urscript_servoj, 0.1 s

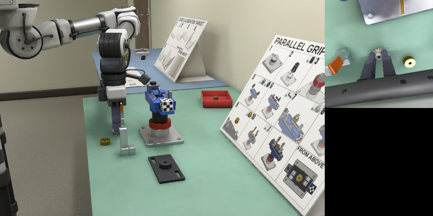R joints -12 97 93 134 86 83 71, 442 -283 25, 0 0 -100, -20 -98 0, 15. Torso joints 567. Base. Camera 178 -1156 367, 40 86 -31, 90 -43 -2
servoj([-0.2131, 1.6998, 1.6221, 2.3314, 1.5086, 1.4435, 1.2324])
rq_move(220)
set_torso([0.567])
set_base([0.000, 0.000, 0.0000])

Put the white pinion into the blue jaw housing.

rq_move(255)
set_base([0.000, 0.000, 0.0002])
